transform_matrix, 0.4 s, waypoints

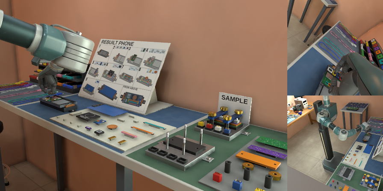R 509 172 47, 7 7 -100, -5 100 7, 6, tips 18 32 106, 18 62 108, 6 43 74, -10 41 65, -21 39 59. Base. Camera -48 -876 332, 72 65 -25, 68 -74 1
matrix: -0.996 -0.051 0.066 0.509 -0.046 0.996 0.071 0.172 -0.070 0.068 -0.995 0.047; gripper: 0.006; thumb: 0.018 0.032 0.106; index: 0.018 0.062 0.108; middle: 0.006 0.043 0.074; ring: -0.010 0.041 0.065; little: -0.021 0.039 0.059
base: 0.000 0.000 0.000

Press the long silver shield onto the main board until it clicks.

matrix: -0.999 -0.029 0.040 0.509 -0.027 0.999 0.045 0.176 -0.042 0.044 -0.998 0.040; gripper: 0.000; thumb: 0.018 0.037 0.106; index: 0.019 0.056 0.108; middle: 0.006 0.044 0.074; little: -0.021 0.040 0.059
